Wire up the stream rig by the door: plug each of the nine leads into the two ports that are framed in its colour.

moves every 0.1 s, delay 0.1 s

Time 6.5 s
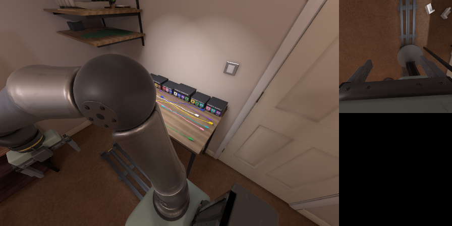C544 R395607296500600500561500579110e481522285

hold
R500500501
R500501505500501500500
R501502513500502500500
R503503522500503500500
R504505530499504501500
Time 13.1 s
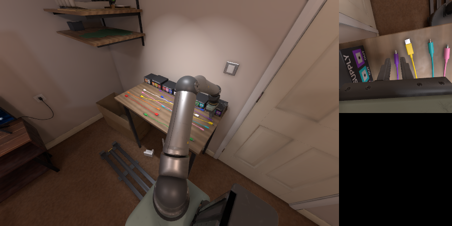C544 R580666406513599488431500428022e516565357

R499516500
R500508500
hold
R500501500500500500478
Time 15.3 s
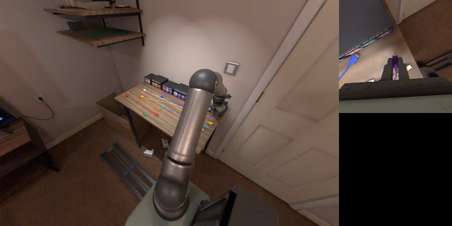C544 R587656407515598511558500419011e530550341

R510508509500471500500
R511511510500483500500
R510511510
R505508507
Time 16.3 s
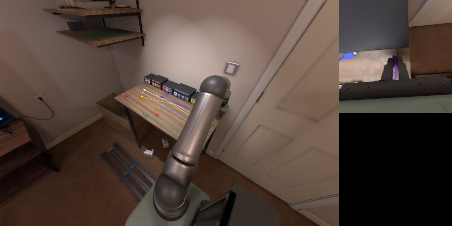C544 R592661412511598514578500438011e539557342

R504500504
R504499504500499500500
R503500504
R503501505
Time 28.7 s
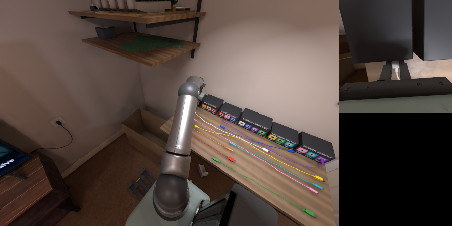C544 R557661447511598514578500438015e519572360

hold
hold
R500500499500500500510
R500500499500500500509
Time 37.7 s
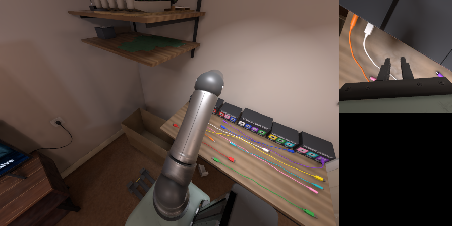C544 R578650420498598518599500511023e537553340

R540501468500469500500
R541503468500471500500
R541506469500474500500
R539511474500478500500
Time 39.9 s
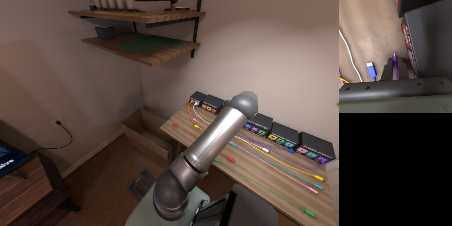C544 R608669400489598513577500564011e564568330

R500500500
R501492495500501500500
R503481489500503500500
R507472482500512500500
R511470478500522500500
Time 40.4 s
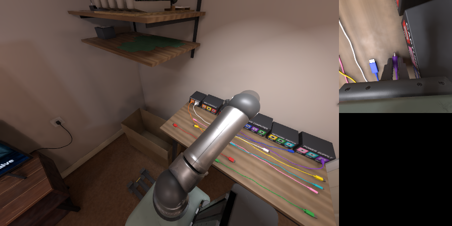C544 R609664397490598514580500561011e563562326

R518477474500529500500
R524488473500532500500
R527496475500533500500
R527499476500533500500
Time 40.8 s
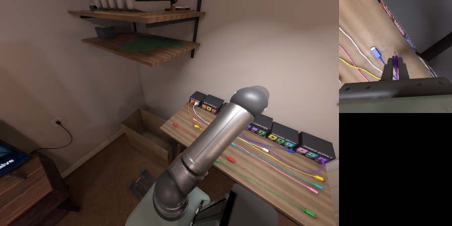C544 R617655386497598517598500520011e560555321

R527500476500533500500
R528500476500533500500
R530500475500532500500
R531502475500530500500
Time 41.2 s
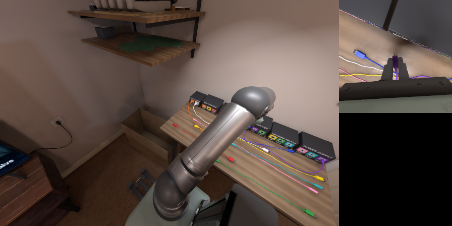C544 R630655375506598517595500469011e560555321

R532508482500525499500
R530513492500519499500
R522514502500510500500
R513512506500503500500
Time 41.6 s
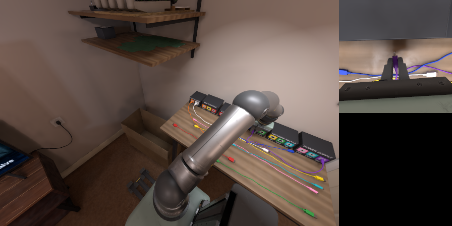C544 R644660369511598514578500438011e565563323

R506507505
hold
hold
hold
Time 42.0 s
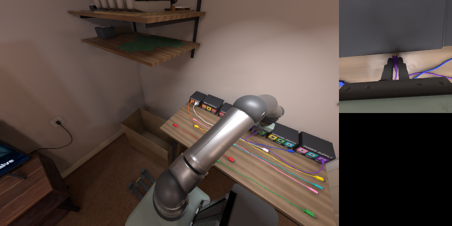C544 R646662370512598514578500437011e566565324

R501500502
R502500504
R503500505
R504500505
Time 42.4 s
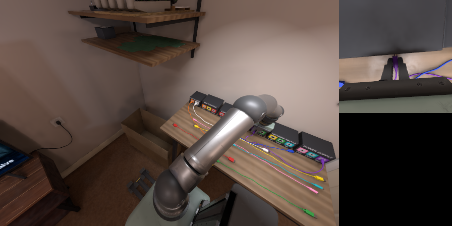C544 R646662372511598514578500438011e567566325

R505500505501500500500
R505500506
R505500507
R506500508
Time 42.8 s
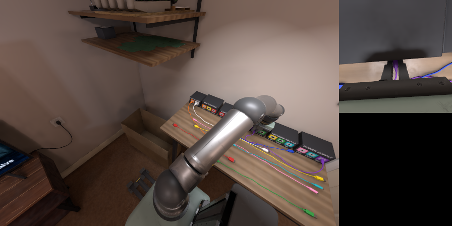C544 R648662373510598514578501437011e568569326

R508500510
R507500510
R503500505
R501500501
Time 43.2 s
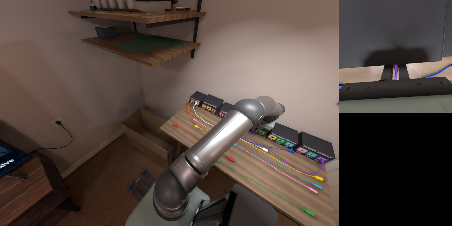C544 R648662374510599513578501437011e569570326

R500500501
hold
R500500501
hold
R500500501500500500510
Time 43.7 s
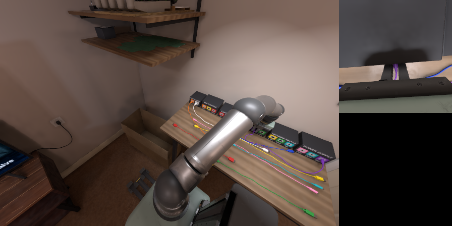C544 R648662374511598514578500437011e568569326

hold
hold
R500500499
R499498498
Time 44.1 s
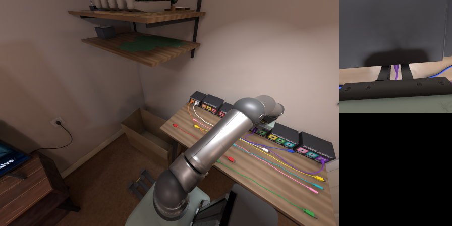C544 R648662374511598514578500437021e568569326

R496491495
R490482491500498500505
R478476491500492500500
R468475495500484500500
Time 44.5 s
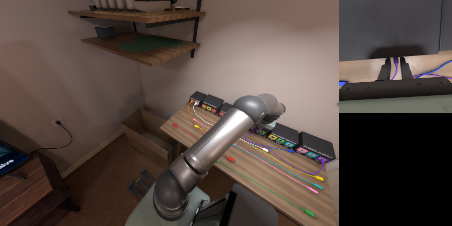C544 R645656371511598515580500440026e564560323

R464483503500476500500
R465493511500469500500
R467499514499466500500
R469500514499467500500
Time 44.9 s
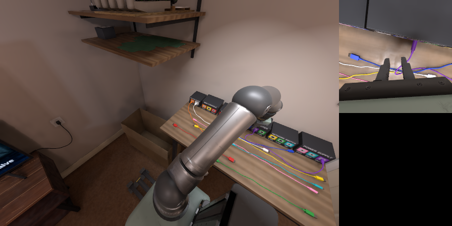C544 R627650375504598518598499482026e558552318

R471500513500467500500
R471501513500466501500
R469504513499466501500
R469508514499467500500e502501499
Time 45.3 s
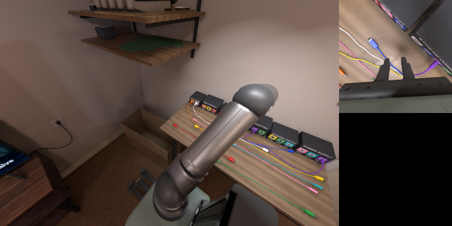C544 R616650380495598517596500528026e558550317

R470512514500471500500
R472514513500476500500
R477513511500486500500
R484510507500495500500
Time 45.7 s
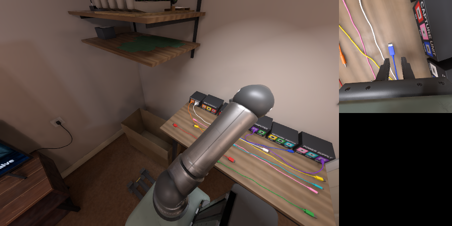C544 R602656386489599513576500565026e558552319

R492506503
hold
R500500500500500500500
hold
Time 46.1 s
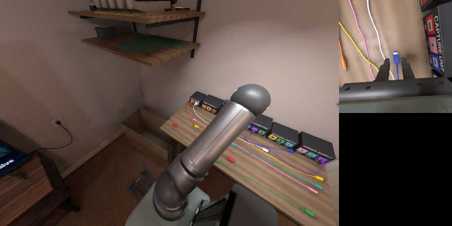C544 R600658387489599513576500566026e558552320

R501502500
R502512498500499500500
R503523497500498500500
R503526497500498500500
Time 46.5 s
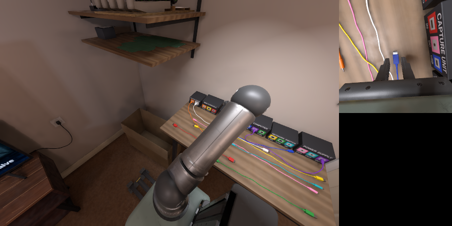C544 R600663386489599513575500567026e560555321

R502522499
R500513499
R500504500500500500474
hold
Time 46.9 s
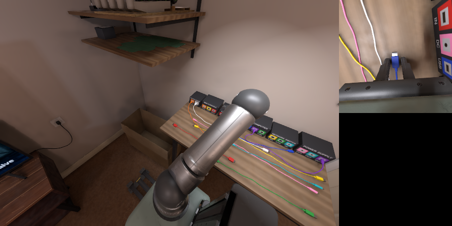C544 R601669386488599513574500567015e562557322

hold
hold
R500500501
R497492503500501500500
R493482505500504500500
